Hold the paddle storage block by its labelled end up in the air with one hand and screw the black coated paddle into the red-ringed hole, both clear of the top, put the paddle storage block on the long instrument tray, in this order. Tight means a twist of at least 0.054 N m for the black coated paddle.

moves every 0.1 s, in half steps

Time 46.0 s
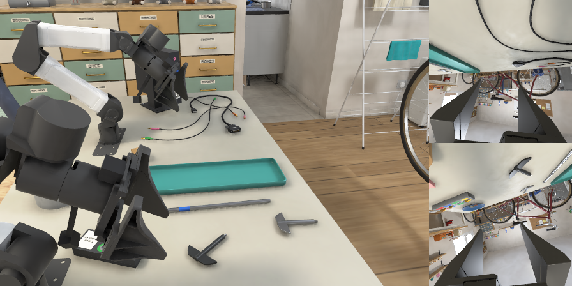C527 R486590344583555511493491599075 L474589497578561490523486596075

hold
R490506498500512509500
R473518494501530526500
R448532512500544546500
R421542535496550565500
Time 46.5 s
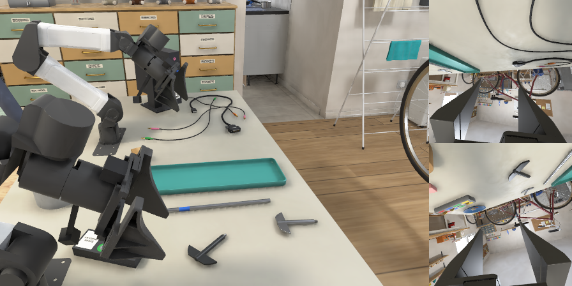C527 R484592345580560509496491599075 L474589497578561490523486596075

R398546562493554579500
R375550583494556590500
R367554589496554589500
R369554586497550582500
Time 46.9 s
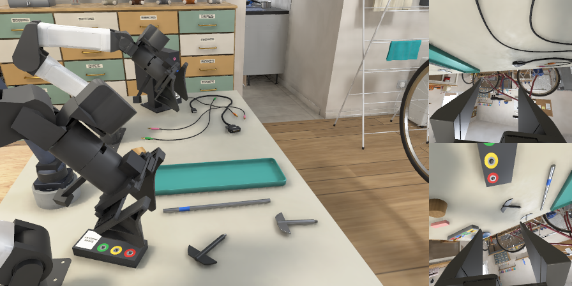C527 R472598359554584503507493599075 L474589497578561490523486596075

R391552565498542564500
R421552544500530544500
R449542529501522528500
R471526519504514514500
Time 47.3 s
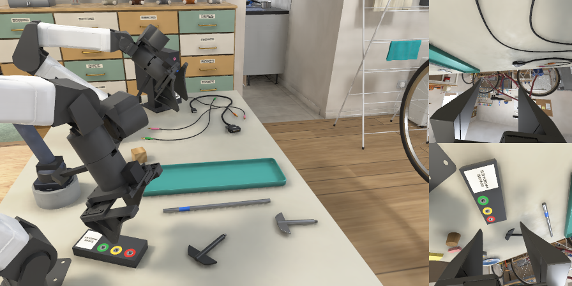C527 R460605366531595494520500598075 L474589497578561490523486596075

hold
hold
R489512505
hold
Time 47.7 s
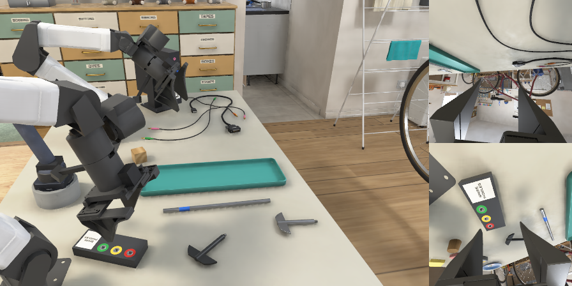C527 R458606367528596494523499597075 L474589497578561490523486596075

hold
hold
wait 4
R504520494495496504500
R513532485492490506500
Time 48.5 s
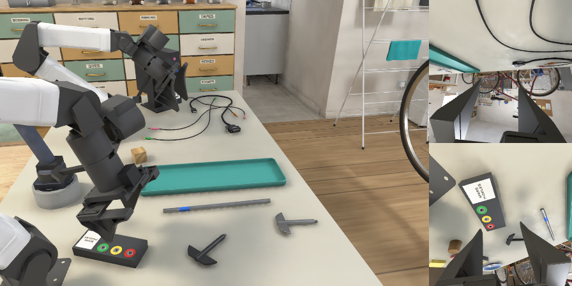C527 R458606367528596493524500597075 L474589497578561490523486596075

R519552474485490506500
R522568466482490508500
R515568469485492506500
R507558477489494505500
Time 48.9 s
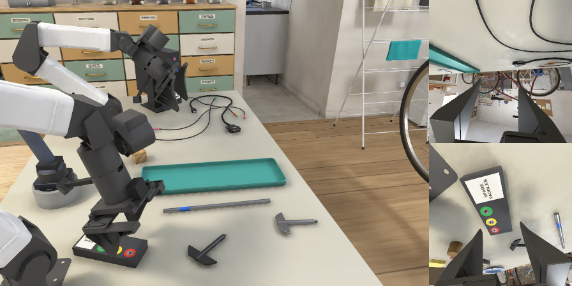C527 R460613364524596487522508597075 L474589497578561490523486596075

R504542485495496502500
R503528492496496500500
R504518494
hold
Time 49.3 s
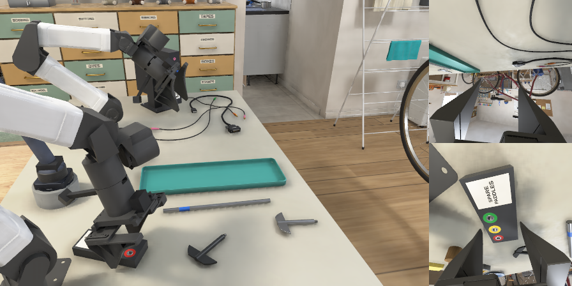C527 R460617362523596485521510597075 L474589497578561490523486596075

hold
R501510493498498501460
R501508493496498502460
R499508494496500502460
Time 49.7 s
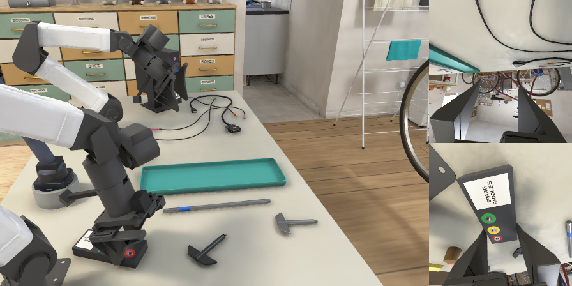C527 R460617363523596486521510597053 L474589497578561490523486596075

R499508492496500502490
R499508492496500502490
R499508492496500502490
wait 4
R502484499500492500500
R505462507503482501500
R513454514504464505500
R526448524506444504500
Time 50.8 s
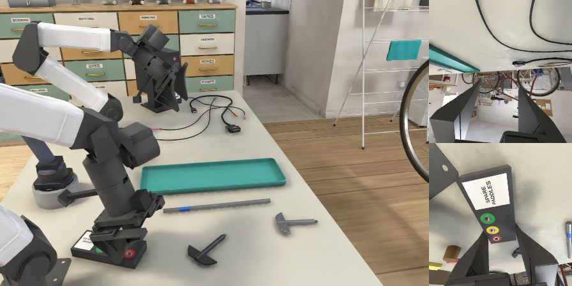C527 R459616362522596486517511598054 L474589497578561490523486596075

R546454539512424501500
R560466548513406499500
R564480551513394499500
R567488553513388499500
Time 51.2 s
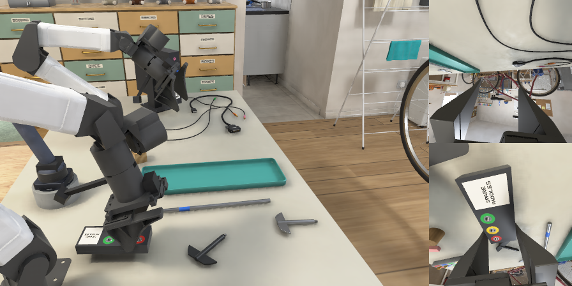C527 R463612366522597495488508599053 L474589497578561490523486596075

R568488555514384498500
R568488555516382497500
R567490553514382498500
R566492550514382498500
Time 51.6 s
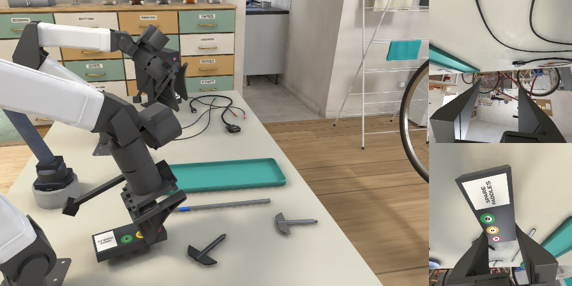C527 R469612370519598508446504584053 L474589497578561490523486596075

R561494545513386501500
R558496542512392501500
R559500544513406499500
R558508542513424494500
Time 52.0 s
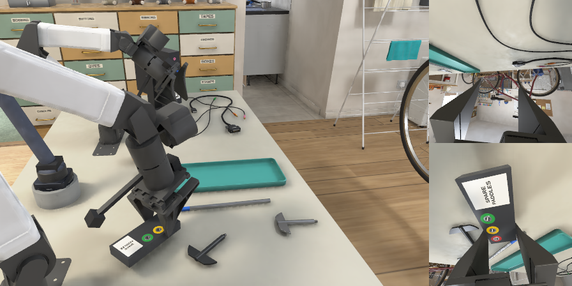C527 R475612374510598517416499554053 L474589497578561490523486596075

R542522532511446495500
R525534517507466497500
R515536509505480498500
R508534503504490498500
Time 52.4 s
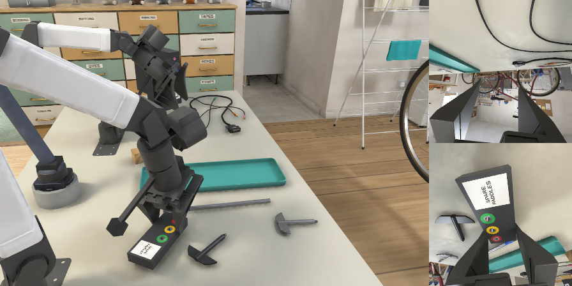C527 R479615377506598521407498536054 L474589497578561490523486596075

R502532499
R499528498501496502500
R503520501
R500520500501498502500
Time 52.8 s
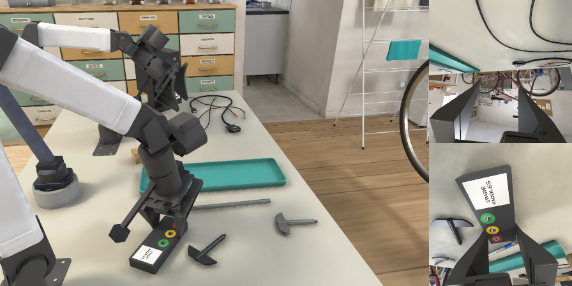C527 R478618377505598521406498534054 L474589497578561490523486596075

hold
hold
R502508499500500500516 L513486494488482497466
R504494500 L527474486476466495500
R501474497500502500500 L540464461460450494500
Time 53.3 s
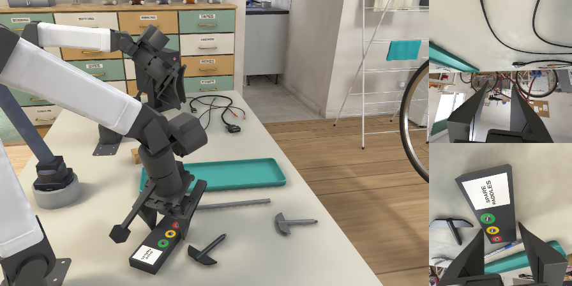C527 R479618377505598521406498534070 L475590495578562490520490598041

R502454495500504500500 L550454434448440490500
R515442494501512502500 L550444406436432489500
R539434494503522503464 L543438385428426486500
R583438490506538499500 L516440373422422486500
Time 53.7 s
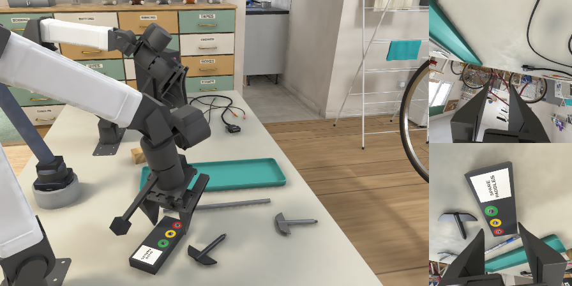C527 R481613377506598521407498538057 L479586481579560491502513599041

R617450483508550499500 L489442370418422488500
R640474480509554496500 L463444376415420490500
R641496477508552494500 L444446387415420490500
R609512480507540495500 L433450403415420491500
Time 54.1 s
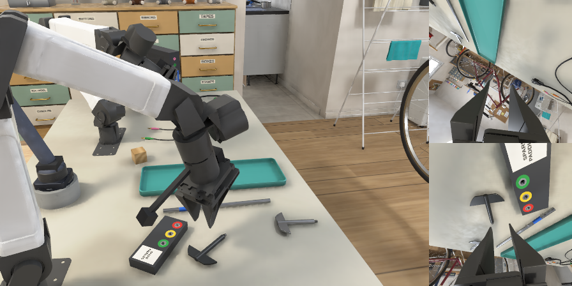C527 R498608373514597522418499557034 L473581459582556488483544588041

R576518489 L431458417420426496500
R549514496505516496500 L440464433431440497500
L453466448445456498500
L474470470460468498500
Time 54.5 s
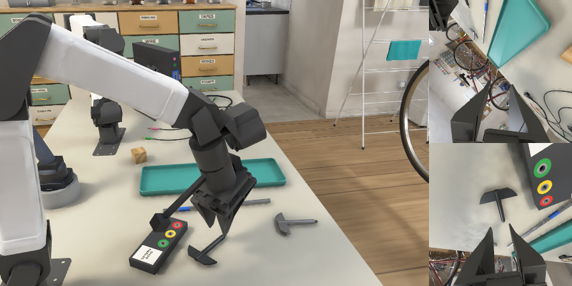C527 R503610372515597521422498563034 L462579446583554487468566568041

hold
hold
hold
hold
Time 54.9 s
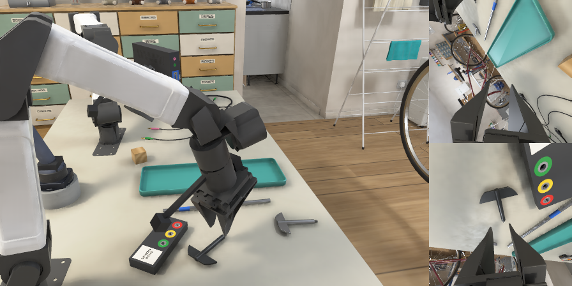C527 R504610372516596521423499563034 L461578445584554488463571560041

hold
hold
R511520510
R506540515501502497500
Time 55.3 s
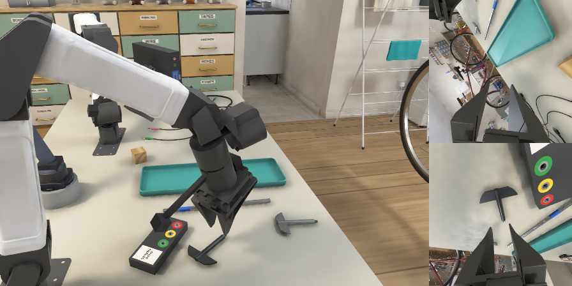C527 R504610372516596522423499563034 L461578445584553489463571559041

R504560518
R498576514498502501500
R488576507
R489564505495502504500
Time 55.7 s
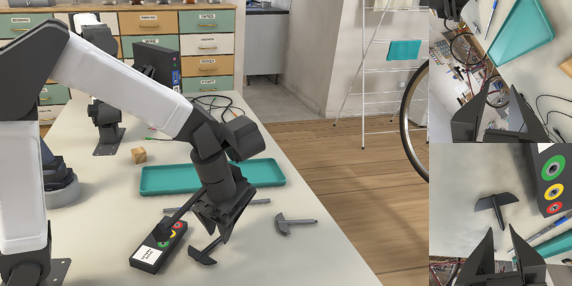C527 R503618373515597521423498563034 L461578445584553489463571559041

R495544502
R498530501498502501500
hold
R498522501498502501466
hold
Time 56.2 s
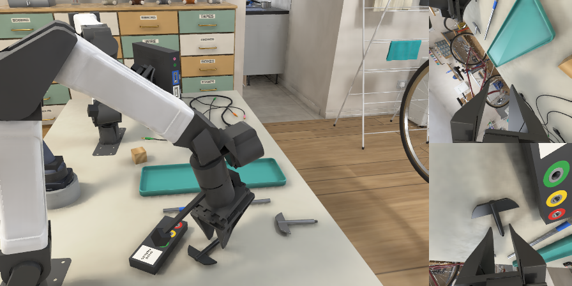C527 R502620373514597521423498564028 L461578445584553489463571559041

R502522499
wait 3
R490490507500508504500
R479460518501516513500
R467442543502532525500
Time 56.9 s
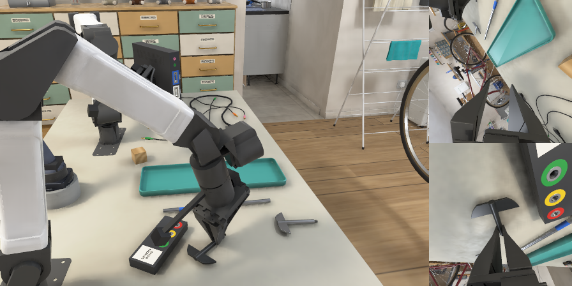C527 R502620374514597521424497565008 L461578445584553489463571559041

R455426577504550538500
R460416618509566544500
R458422652512578552500
R452432674512588558500
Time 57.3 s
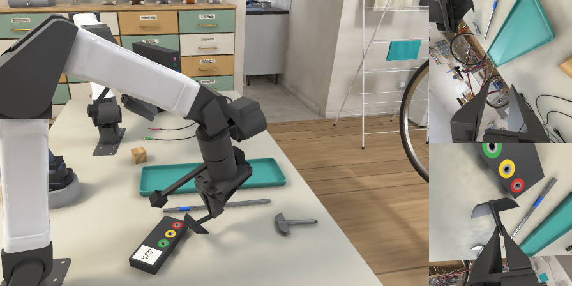C527 R501609385509597523437488577008 L461578445584553489463571559041

R450436690512594562500 L504488500
R456438703515600563500 L508494492497502497500
R461440709515604563500 L515502485497506497500
R464446712517606563500 L526512480495508498500
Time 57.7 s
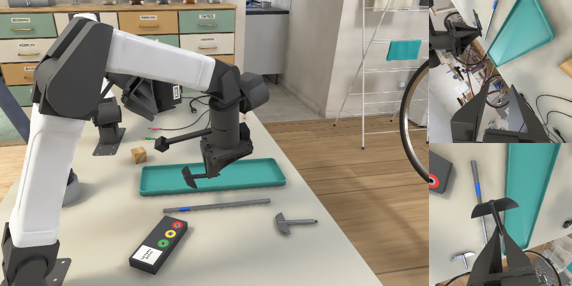C527 R498601410498596529470472591008 L462577445584553489463572559041

R468454711517606563500 L537524475
R470462701516600561500 L543538479498508501500
R473470687515590554500 L544542485501506502500
R482476657515570544500 L537538490503504501500
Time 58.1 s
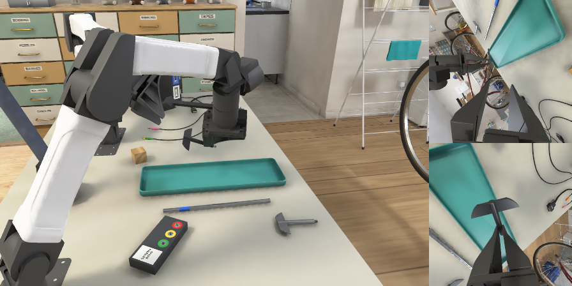C527 R496595437491592539513462592008 L467580445584553489463572559041

R489484623515550528500 L528532494503502503500
R496488585513532519500 L517522495
L509516496
hold
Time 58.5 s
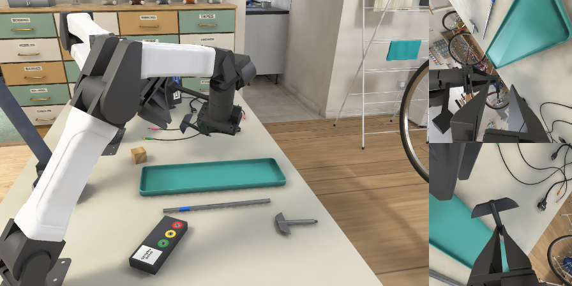C527 R494594449490589543533462586008 L470583445584553490462571559041

hold
hold
hold
hold
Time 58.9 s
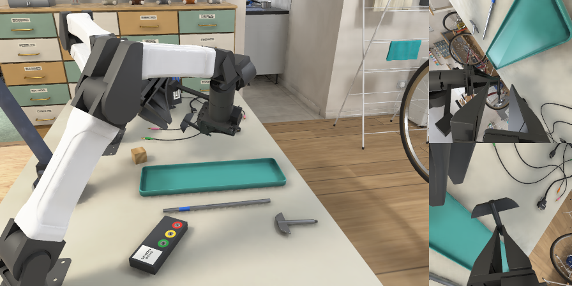C527 R494594450490589544536462585008 L471583444584553489463571560041

L518504492484490494500
L533500486469480490500
L545510478460478489500
L553520472459480492500
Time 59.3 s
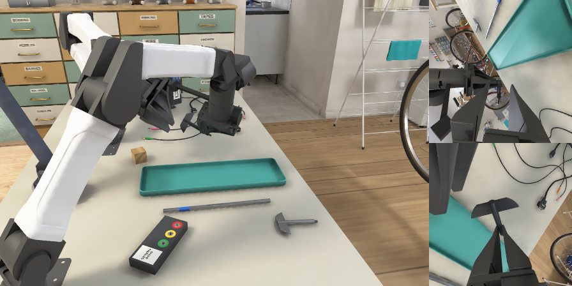C527 R494594450490589544536462585008 L473585443585551489461576553041

L558530477471486493500
L556534482483494496500
L545536489493498499500
L536534497498500501500
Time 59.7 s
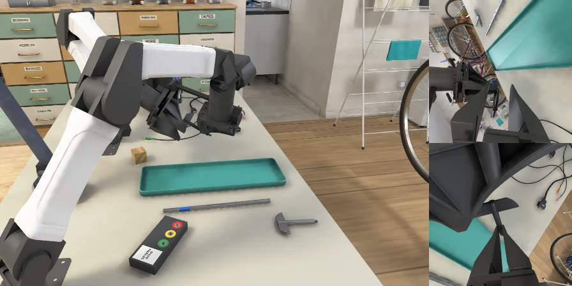C527 R494594450490589544536462585008 L480590442586550492459579545041

L522526499
hold
L505512498500502500500
hold
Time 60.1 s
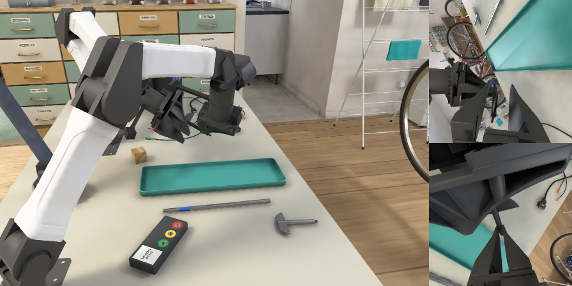C527 R494594450490589544536462585008 L482591443586550492459579545041

hold
hold
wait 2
L499508498501502502460
hold
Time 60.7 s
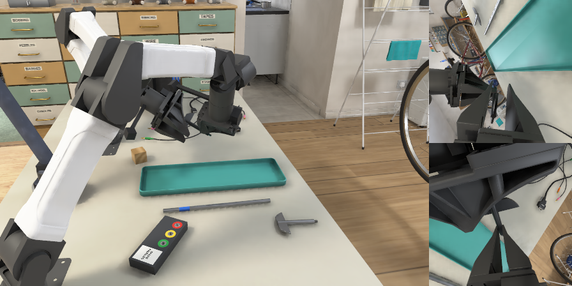C527 R494594450490589544536462585008 L482591443586550492459579545020

hold
hold
R504494518
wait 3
R504494518507502501527
hold
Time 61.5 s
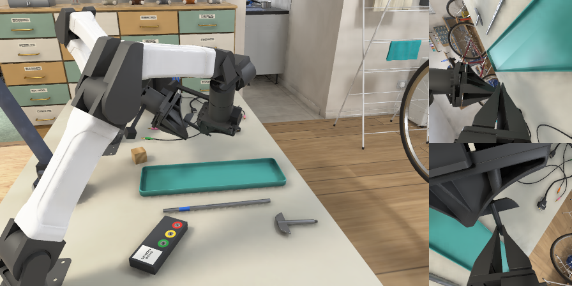C527 R494594450490589544536462585015 L482591442587549491459580544003

hold
hold
R506490504506496499500
R508478483507490495500
R515468459507480482539 L494510501502502505500
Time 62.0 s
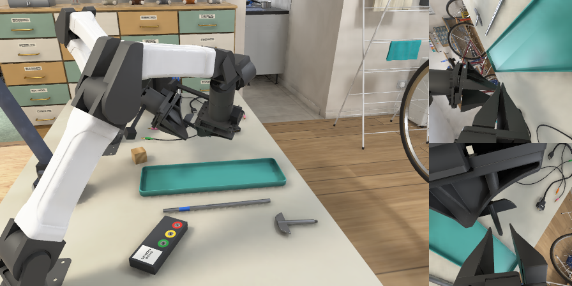C527 R494594450490589545536461585035 L482591442586549491459580544003

R524462435509468461500 L485506496506504513500
R526462401512456442500 L474504490509506520500
R514470367512442427500 L462498484513510529500
R502480346513430416500 L457482473513512536500
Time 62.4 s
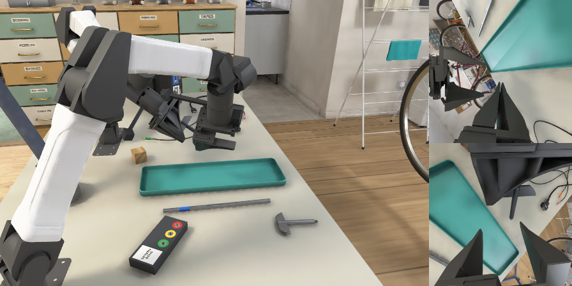C527 R495591438496589546517455588074 L479593442582556492454574549003

R488496335512422412500 L453470462515516539500
R474506332513416409500 L446470461517516543500
R463512331514412413500 L441474460520518546500
R454516330515408415500 L436478463521518548500
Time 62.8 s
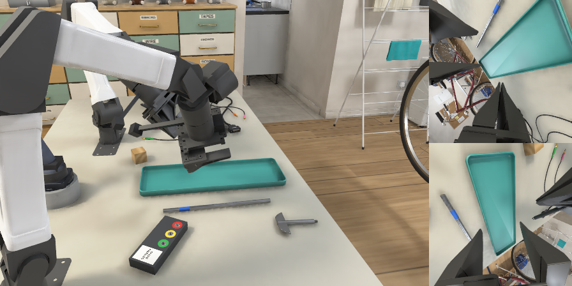C527 R488593414508586550475453585074 L475587435573568489448564557003

R450518332516406417500 L436478463521518548500
R439520332516406421500 L436476463521518548500
R425524330517404425500 L436472463521518548500
R418528333516406427500 L436472463521518548500
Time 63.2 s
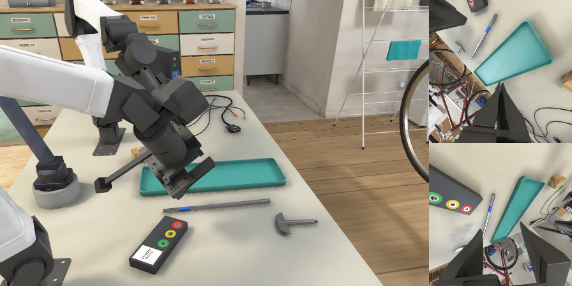C527 R480597389516580558437463568074 L469584429558581490443550566003

R419530337518406427500 L436470463523518547500
R428532350514412428500 L440470463521518543500
R442536368509420431500 L445470463520520539500
R454540400506434445500 L456472465516518532500
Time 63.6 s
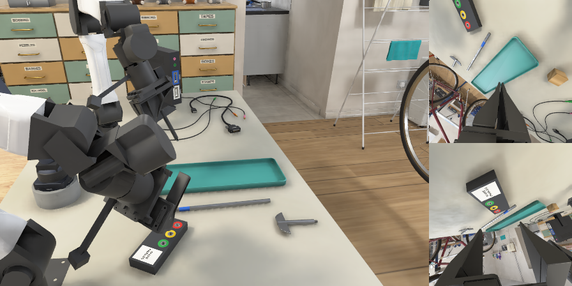C527 R474601366523572565413485548074 L464579422544589492442535574003

R465544435505452467500 L468476468510514524500
R473538464504468485500 L480480474
R476530486
hold
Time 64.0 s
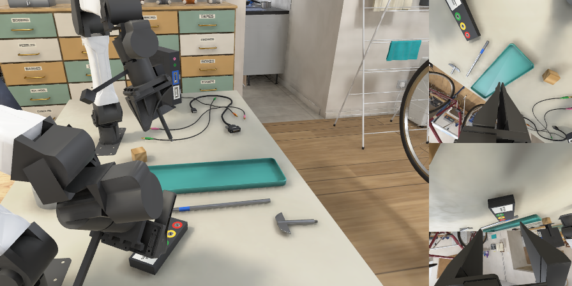C527 R472606359521570568407493536074 L462577419537593494442528577003

hold
hold
hold
hold
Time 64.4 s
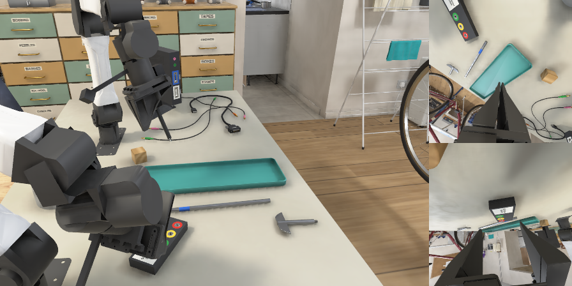C527 R471606359520570568406495533074 L461577419536593495442527577003

hold
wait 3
R505512507503504497500
R519522509500508491500
R516546517502510495500
